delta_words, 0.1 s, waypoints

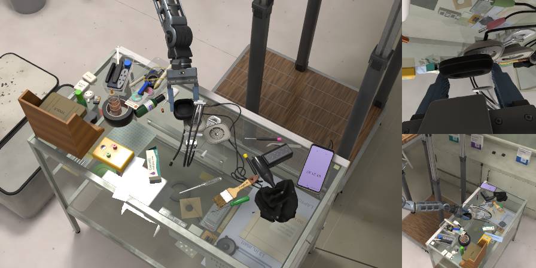R -75 1431 1035, 6 60 -80, 100 1 9, 68. Camera 1495, -1 84 55, 100 2 0

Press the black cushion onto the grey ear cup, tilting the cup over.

R right 28 down 1 near 27 tipnear 3 tipleft 1 close 10
